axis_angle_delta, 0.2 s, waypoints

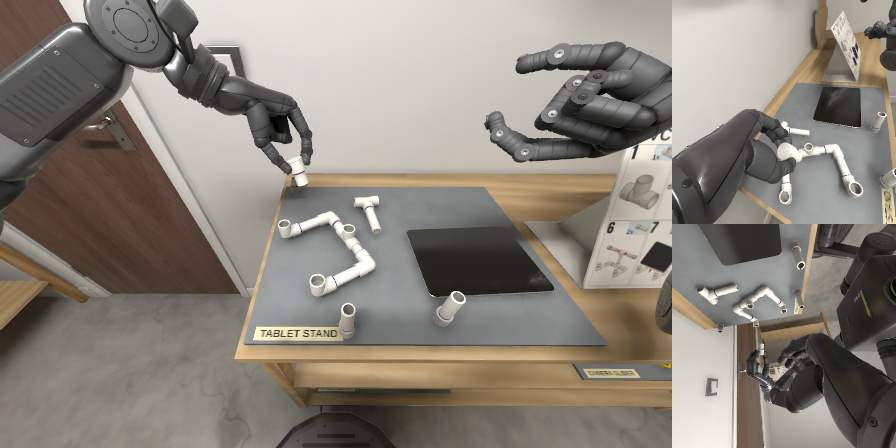R 421 -182 341, 60 80 2, -43 35 -83, 40, tips 15 20 124, 24 74 125, 7 75 125, -10 40 66, -21 40 59. L 505 68 219, -24 -33 -91, -68 73 -8, 19, tips 16 -30 124, 23 -63 125, 6 -64 125, -10 -43 56, -22 -42 51. Base. Head 0 35. Camera 169 0 409, 71 0 -71, 0 -100 0

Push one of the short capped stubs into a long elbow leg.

right position: 0.0 0.0 0.0; gripper: 4.0; thumb: 0.0 -0.1 0.0; index: 0.0 0.0 0.0; middle: 0.0 0.0 0.0; ring: 0.0 0.0 0.0; little: 0.0 0.0 0.0
left position: 1.0 2.3 -3.6; rotation: 0.80 -0.59 0.05 10.0; gripper: 0.4; thumb: 0.1 -1.7 -0.5; index: -0.1 0.8 -0.2; middle: 0.0 1.1 -0.5; ring: 0.0 0.0 0.0; little: 0.1 0.1 0.1
base: 0.0 0.0 0.0
head: -0.2 0.1
